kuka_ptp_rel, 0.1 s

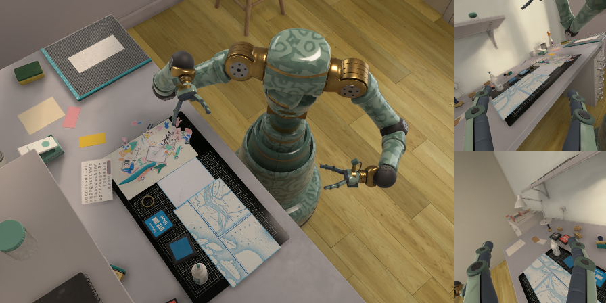R joints 25 58 41 142 -102 72 -47, 345 -253 385, 93 36 -7, 31 -88 -36, 83, tips 0 -50 96, 0 49 97. L joints 6 43 7 120 123 -67 4, 338 135 169, 16 -98 -7, -90 -12 -41, 83, tips 0 50 96, 0 -49 97. Torso joints 267. Camera 963 -39 1364, -48 -9 -87, -19 98 0

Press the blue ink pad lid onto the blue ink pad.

R: PTP_REL {A1 0.50, A2 0.41, A3 0.18, A4 -0.01, A5 0.36, A6 0.18, A7 0.37}
L: PTP_REL {A1 0.31, A2 -0.46, A3 0.44, A4 0.39, A5 -0.42, A6 -0.35, A7 0.78}
SET_torso({t1 -4.3})
